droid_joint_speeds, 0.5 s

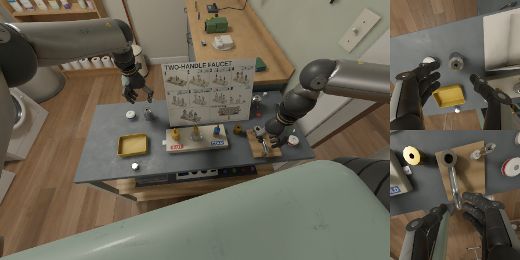R joints 121 85 -133 135 -80 -7 -112, 321 -388 116, -2 -1 -100, -33 -95 1, 29, tips 0 -24 145, 23 23 147, 0 23 147, -23 22 147. L joints 104 1 -131 56 -61 33 -147, 672 82 142, 1 0 -100, -44 -90 0, 58, tips 0 39 145, 23 -37 146, 0 -37 147, -23 -37 146. Torso joints 759. Base. Head -16 58. Camera 121 -22 671, 51 -14 -85, -27 -96 0

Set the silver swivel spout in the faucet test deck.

[-0.04, 0.04, -0.01, -0.03, 0.01, -0.04, -0.26, 0.77, 0.000, 0.000, 0.000, 0.000, 0.000, 0.000, 0.000, 0.000, 0.000, 0.000, 0.000, 0.000, 0.00, 0.00, 0.00, 0.00, 0.00, 0.00, 0.00, 0.54, 0.000, 0.000, 0.000, 0.000, 0.000, 0.000, 0.000, 0.000, 0.000, 0.000, 0.000, 0.000, 0.000, 0.000, 0.000, 0.000, 0.00, 0.00]
